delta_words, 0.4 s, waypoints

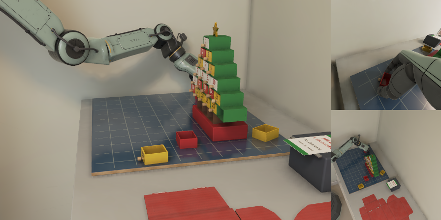R 149 329 1230, 28 91 31, 74 0 -67, 29, tips 19 23 149, 20 90 150, 8 52 90, -13 48 79. Base. Camera 363, 0 31 95, 100 1 0

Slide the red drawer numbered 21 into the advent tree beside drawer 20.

R down 2 close 8t500506500i500495500m500500500r500500499
